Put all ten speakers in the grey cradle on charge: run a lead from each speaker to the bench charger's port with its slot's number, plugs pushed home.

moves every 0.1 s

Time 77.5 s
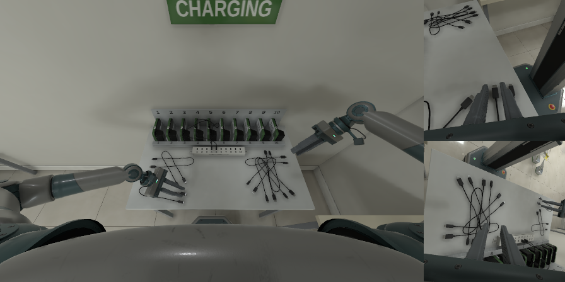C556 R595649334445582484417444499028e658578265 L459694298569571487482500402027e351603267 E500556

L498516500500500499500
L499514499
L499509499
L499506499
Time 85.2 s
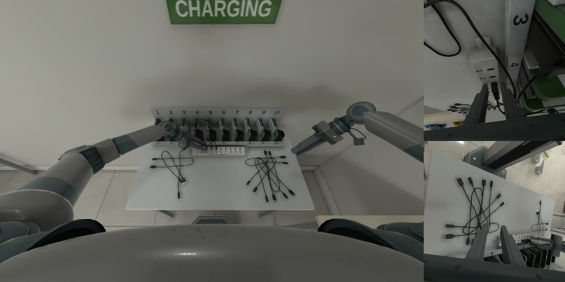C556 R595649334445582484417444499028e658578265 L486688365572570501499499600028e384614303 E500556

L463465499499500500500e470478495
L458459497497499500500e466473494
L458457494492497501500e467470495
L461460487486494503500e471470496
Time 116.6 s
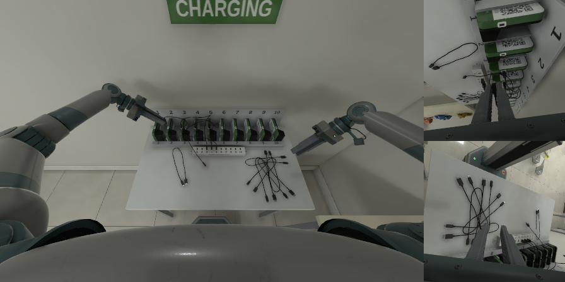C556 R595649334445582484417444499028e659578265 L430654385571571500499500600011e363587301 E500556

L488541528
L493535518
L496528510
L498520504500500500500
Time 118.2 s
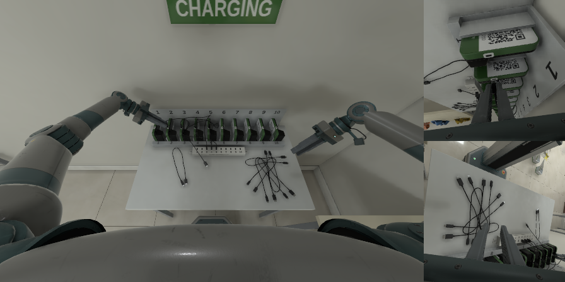C556 R595649334445582484417444499028e659578264 L427668391571571501499500600011e375595309 E500556

hold
hold
hold
hold
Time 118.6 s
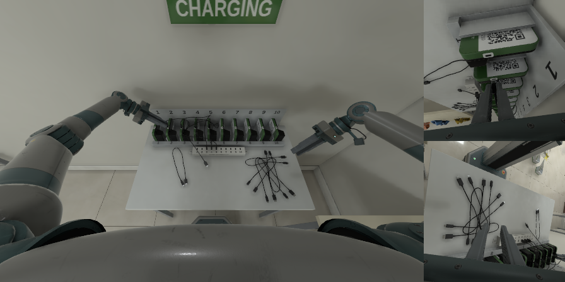C556 R595649334445582484417444499028e659578264 L427668391571571501499500600011e375595309 E500556

L500500499502500501500
L499502499
L499504499502500501500
L499505499
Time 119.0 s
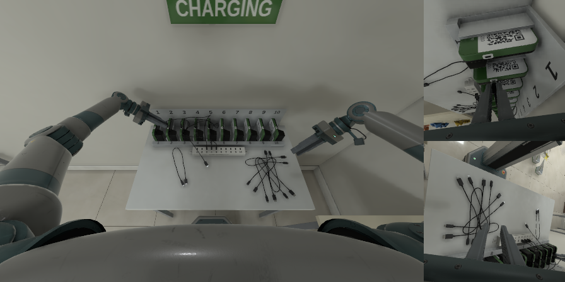C556 R595649334445582484417444499028e659578264 L427669391570572502499498600011e375595309 E500556

L500505499
L500506498
L500506498
L500508498
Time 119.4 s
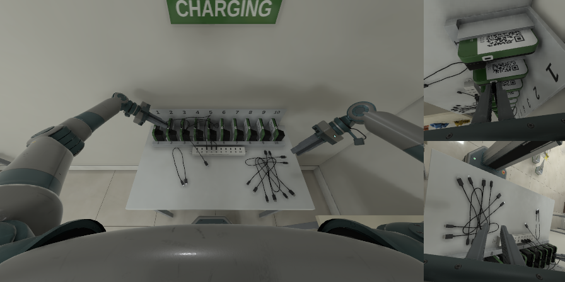C556 R595649334445582484417444499028e658578265 L427670392570571502499498600011e375596309 E500556

L500509498
L500510498
hold
hold
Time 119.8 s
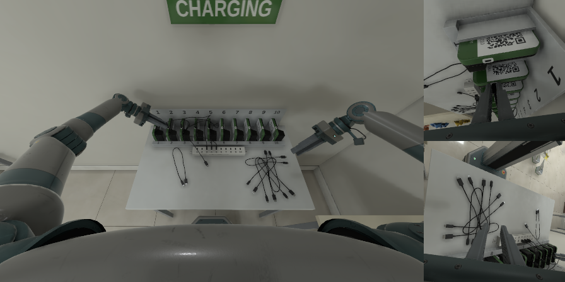C556 R595649334445582484417444499028e658578265 L427671392571571502499498600011e376597310 E500556

hold
hold
hold
hold
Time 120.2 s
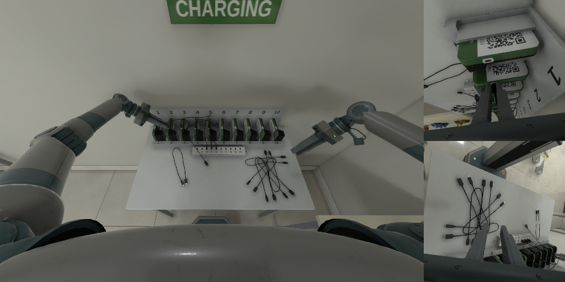C556 R595649334445582484417444499028e658578265 L427671392571571502499498600011e376597310 E500556

hold
hold
L499503498500500501500
L499500498500500500513
L499499498
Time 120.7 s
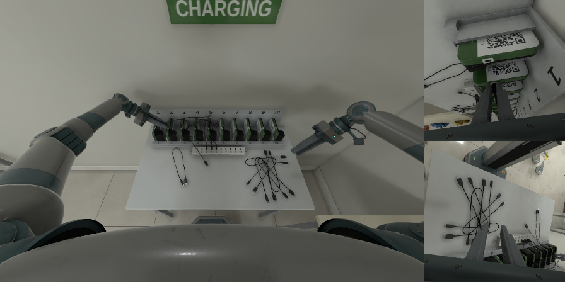C556 R595649334445582484417444499028e658578265 L427672392571571502499498600022e376597309 E500556

hold
hold
L499497498
L497495498
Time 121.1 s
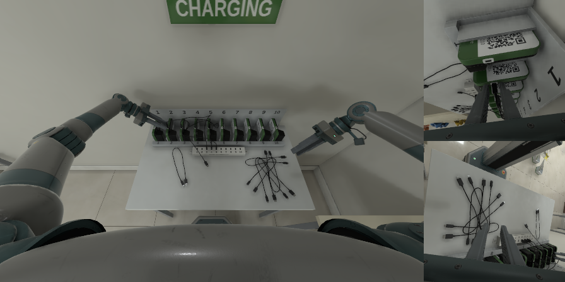C556 R595648334445582484417444499028e659578264 L427671391571571502499498600024e376597309 E500556

L493492499
L484483499
L475474499e489484499
L466464497499499500500e483477498
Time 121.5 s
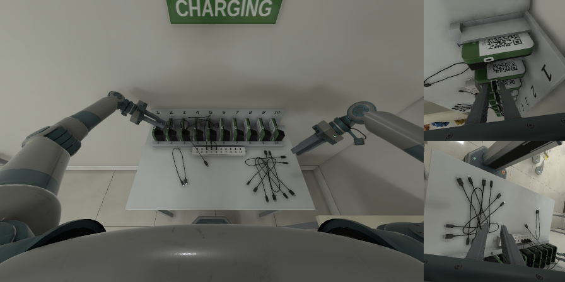C556 R595649334445582484417444499028e658578264 L424668391571571502499498600024e373594308 E500556

L462457495498498501500
L469456491494495502500
L483459485488491504500
L504470478482485506500
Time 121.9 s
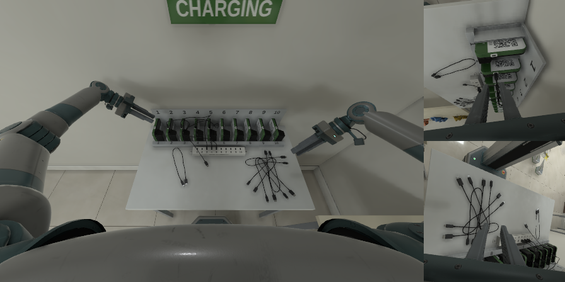C556 R595649334445582484417444499028e659578265 L412652389569573501493504600024e364585304 E500556

L522479473477480508503
L538491468474476509500
L546497467474475510500e495488500
L550503466474474510500e501490506
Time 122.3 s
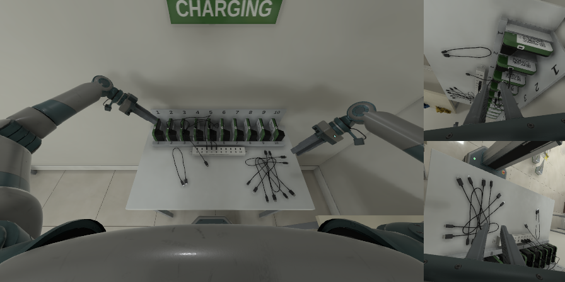C556 R595649334445582484417444499028e659578265 L423648379561579497466530589027e359580300 E500556

L550505467474473511500
L551508468475472512500
L551509468476471512500
L551511468477470513500
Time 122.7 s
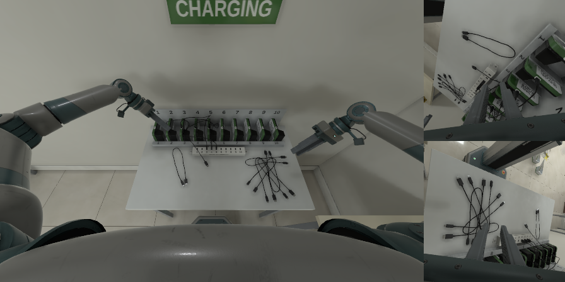C556 R595649334445582484417444499028e658578265 L440651369551585491435546561027e361577304 E500556

L551512469478470513500
L550513470479470514500e528500527
L550515470480470515500e532501529
L550516470481469515500e536502530
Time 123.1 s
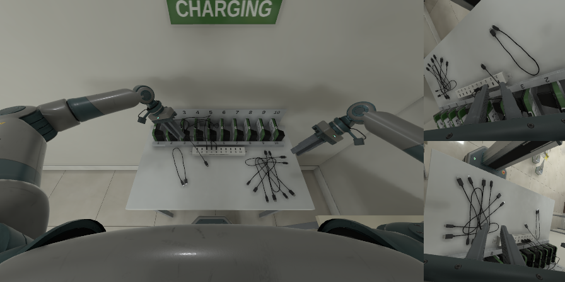C556 R595649334445582484417444499028e658578265 L456655360543589486415545526027e369577312 E500556

L550518470482469516500
L548520471484468516500
L547523472485468517500
L543528474486469517500
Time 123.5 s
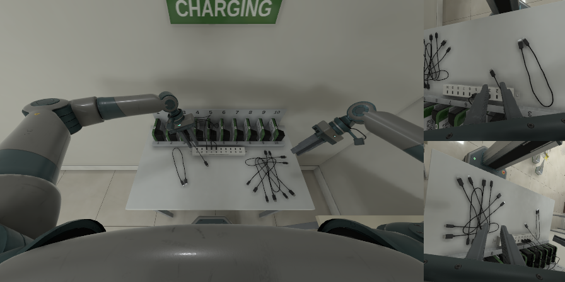C556 R595649334445582484417444499028e658578265 L476663349530593479406526479027e383580322 E500556

L538535476487470516500
L529543482490475514500
L521549486493480511500e538527506
L512549492496487507500e529526501
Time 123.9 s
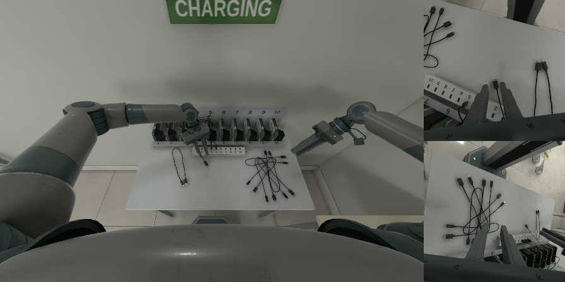C556 R595649334445582484417444499028e658578264 L487677343521594474415504448027e398588328 E500556

L505545495e520524497
L500533498500497501500
L499521498
L499509500
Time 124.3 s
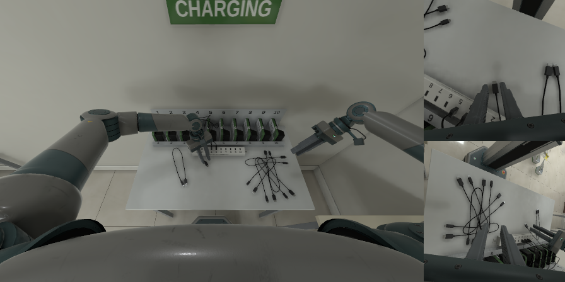C556 R595649334445582484417444499028e658578264 L489690342519594474418501442027e403595327 E500556

hold
hold
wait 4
L498500499
hold
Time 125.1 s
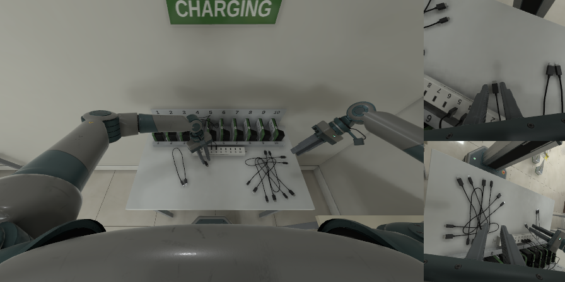C556 R595649334445582484417444499028e658578265 L489691342519595474418501442027e403595326 E500556

hold
L499499499
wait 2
L499501500495500496500
L499504500489499492500
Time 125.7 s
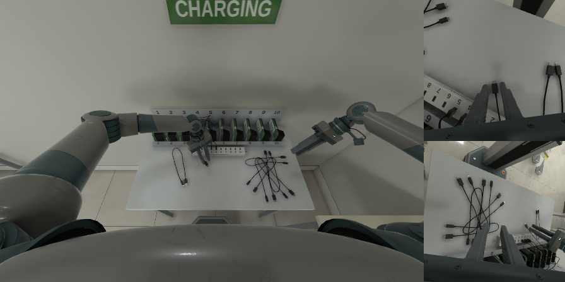C556 R595649334445582484417444499028e658578265 L488691342520594473418501443027e403596326 E500556

L498509500482499488500
L499512500478498486500
L500514500482498488500
L501514499489499492500
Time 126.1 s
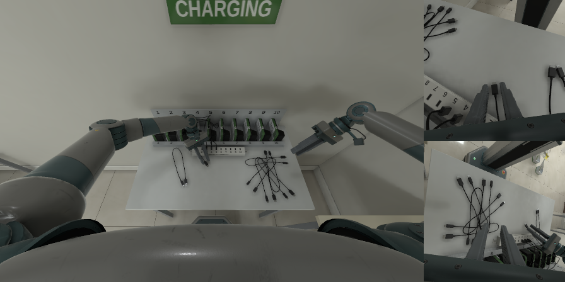C556 R595649334445582484417444499028e658578264 L488695343534582453419500441027e407604323 E500556

L500511498
L500507499499500499497
L499503499500500500496
L499501499501500500497
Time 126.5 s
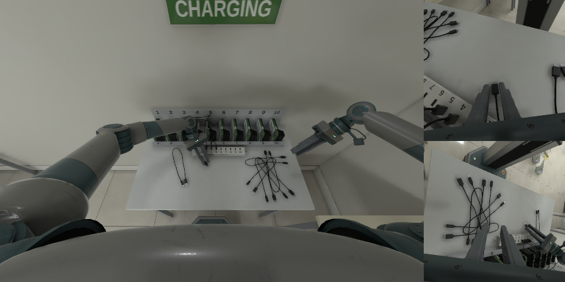C556 R595649334445582484417444499028e658578265 L489698342537578450419500441023e410607322 E500556

hold
L498499499501500500497
L499499499500500500500
L499499499500500500497
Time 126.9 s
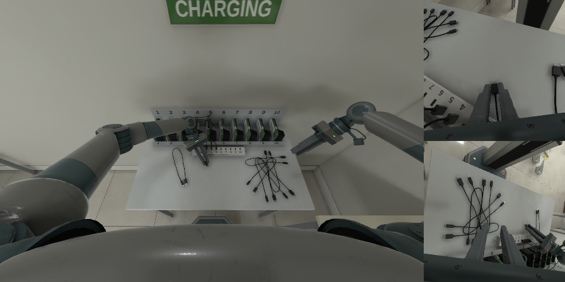C556 R595649334445582484417444499028e658578264 L488698342537579450419500441018e409607322 E500556

hold
L499499499500500500497
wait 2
L499501499
L499502499
L499503499
L499504499
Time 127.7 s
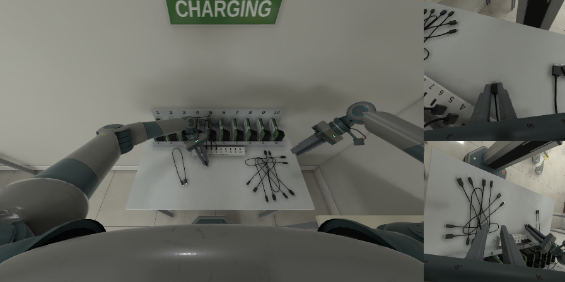C556 R595649334445582484417444499028e658578265 L488699343537579450419500441016e410607322 E500556

hold
hold
hold
hold
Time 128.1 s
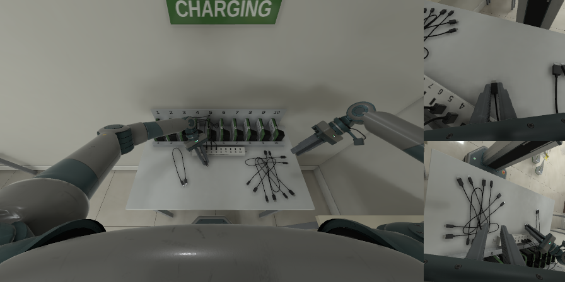C556 R595649334445582484417444499028e658578265 L488699343537579450419500441015e410608322 E500556

L500501498500500500492
L500501498500500500492
L500501498500500500492
hold
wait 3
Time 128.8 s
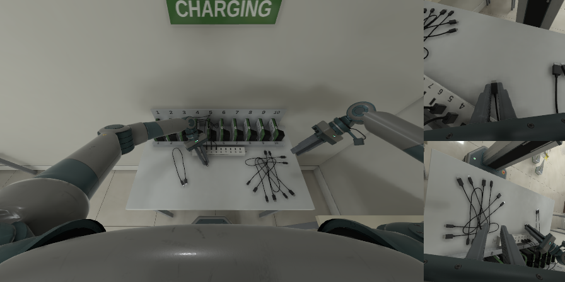C556 R595649334445582484417444499028e658578265 L488699343537578450419500441015e411608322 E500556

L499497499
L499491499
L499480500502502497500
L499469501504505494500e484484505
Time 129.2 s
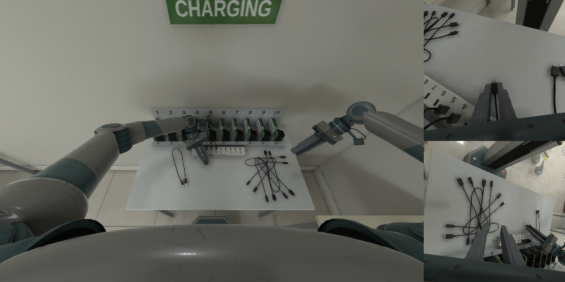C556 R595649334445582484417444499028e658578264 L488696343537579451419502442015e409606322 E500556

L499456502508510489500
L499446504512514485500
L499440507515518482500
L499437511518520480500
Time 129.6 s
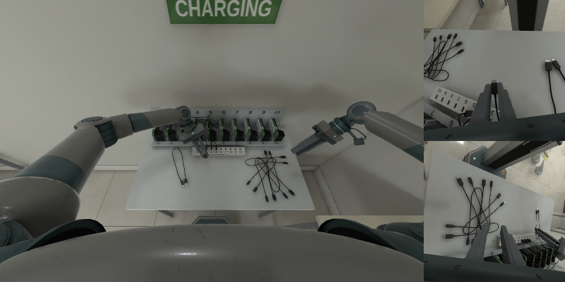C556 R595649334445582484417444499028e658578264 L488677345543579456412524459015e398599322 E500556

L499436516520522479500
L500437520521522478500e479478501
L500438525522522479500
L500441529523522480500
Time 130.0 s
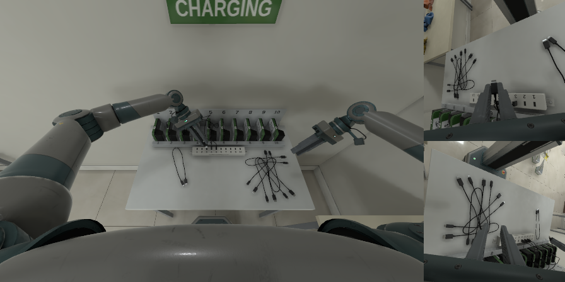C556 R595649334445582484417444499028e658578265 L489658352551578463414550488015e390591322 E500556

L500444535524522481500
L500448539524522482500
L500452545525521483500
L500457548526521483500
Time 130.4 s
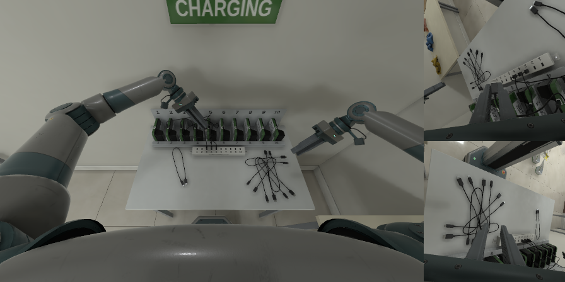C556 R595648334445582484417444499028e658578264 L489638367560575472431566531015e389585324 E500556

L500466551528520484500e514491511
L500477552529520485500e517495510
L499494546529519486500e516504506
L498512534530519487500e511516499
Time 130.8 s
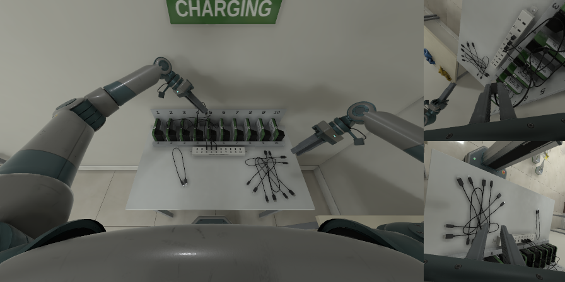C556 R595649334445582484417444499028e658578264 L489632384567572481455560567015e393584327 E500556

L495532515531519488500e499528488
L492545497531518488500e487537477
L489553481531518489500
L487554470532517490500
